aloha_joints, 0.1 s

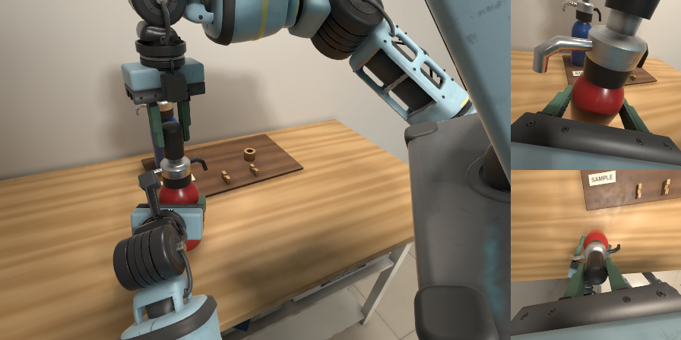R joints 157 9 -114 63 -51 92 80, 581 -62 260, -1 2 -100, -54 -84 -1, 35. L joints 68 4 -28 103 -128 66 -21, 580 -61 111, 40 -84 -36, -90 -43 0, 78. Torso joints 329. Base. Camera 297 292 504, 28 -77 -58, -92 -38 6
[1.187, 0.071, -0.494, 1.790, -2.241, 1.150, -0.364, 0.71, 2.738, 0.151, -1.988, 1.095, -0.886, 1.598, 1.396, 0.31, 0.329, 0.000, 0.000, 0.000]

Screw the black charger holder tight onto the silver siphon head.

[1.188, 0.071, -0.493, 1.791, -2.244, 1.153, -0.354, 0.62, 2.757, 0.138, -2.031, 1.096, -0.854, 1.588, 1.677, 0.22, 0.329, 0.000, 0.000, 0.000]
